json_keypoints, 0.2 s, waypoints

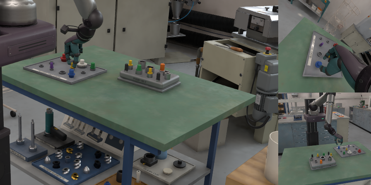R 520 138 68, 1 3 -100, 39 92 3, 13, tips 15 27 124, 15 67 125, 6 43 74, -10 40 66, -22 39 59. Base. Camera -863 -917 621, 82 44 -36, 49 -87 7
{"arm": {"points": [517.9, 134.1, 188.1, 513.1, 122.5, 67.6, 526.0, 153.3, 68.8], "thumb": [15.0, 26.8, 123.9], "index": [15.2, 67.2, 125.1], "middle": [6.2, 43.3, 73.7], "ring": [-10.1, 40.1, 66.1], "little": [-21.6, 39.1, 59.5]}, "base": [0.0, 0.0, 0.000]}

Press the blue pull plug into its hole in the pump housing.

{"arm": {"points": [518.0, 134.0, 168.9, 513.2, 122.8, 48.4, 525.9, 153.3, 49.6], "thumb": [15.2, 26.7, 123.9], "index": [15.0, 66.1, 125.1], "middle": [6.1, 43.4, 73.5], "ring": [-10.1, 40.1, 65.6], "little": [-21.6, 39.2, 59.5]}, "base": [-0.6, 0.3, 0.000]}
